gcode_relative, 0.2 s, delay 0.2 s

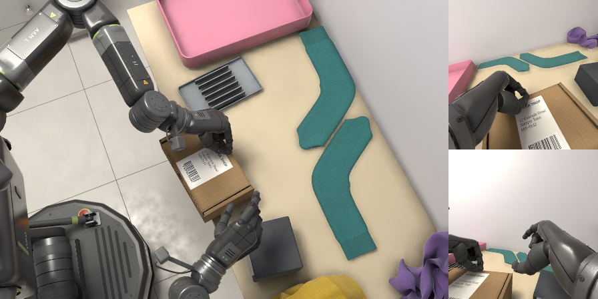R 559 -70 171, 45 78 -44, 70 -1 71, 40, tips 15 9 124, 15 84 125, 7 44 74, -10 40 66, -22 39 60. L 557 86 83, 22 -40 -89, -96 -26 -12, 0, tips 16 -47 121, 21 -54 127, 7 -45 63, -11 -44 55, -22 -42 50. Base. Camera 456 -319 1206, 8 34 -94, 97 -24 0

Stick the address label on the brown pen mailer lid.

T1 G91 G1 X0.0 Y0.0 Z0.0 A0.0 B0.0 C0.0 S40.1
T2 G91 G1 X-3.5 Y-0.7 Z0.0 A0.0 B0.0 C0.0 S0.5
T2 M100 (index) -1.1 0.4 -0.6
